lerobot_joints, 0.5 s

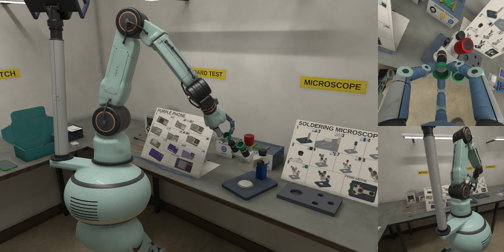R joints 83 8 131 71 35 -25, 150 -426 271, 47 -33 -82, -45 -89 10, 29, tips 0 -21 145, 19 12 146, -21 13 145. Torso joints 270. Base. Camera -991 -649 686, 90 30 -31, 32 -95 -1
{"j1.pos": 83.1, "j2.pos": 8.0, "j3.pos": 131.1, "j4.pos": 71.2, "j5.pos": 34.6, "j6.pos": -25.3, "grip.pos": 21, "thumb_x.pos": 0.0, "thumb_y.pos": -20.8, "thumb_z.pos": 145.1, "index_x.pos": 19.3, "index_y.pos": 11.9, "index_z.pos": 145.8, "middle_x.pos": -21.0, "middle_y.pos": 12.9, "middle_z.pos": 145.4, "t1.pos": 270.5, "forward.pos": 0.0, "left.pos": 0.0, "turn_left.pos": 0.0}

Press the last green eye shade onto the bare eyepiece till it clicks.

{"j1.pos": 82.4, "j2.pos": 8.6, "j3.pos": 131.3, "j4.pos": 73.3, "j5.pos": 33.5, "j6.pos": -26.9, "grip.pos": 19, "thumb_x.pos": 0.0, "thumb_y.pos": 13.5, "thumb_z.pos": 121.8, "index_x.pos": -22.5, "index_y.pos": -13.8, "index_z.pos": 106.8, "middle_x.pos": 22.3, "middle_y.pos": -11.3, "middle_z.pos": 107.1, "t1.pos": 270.5, "forward.pos": 0.0, "left.pos": 0.1, "turn_left.pos": 0.0}
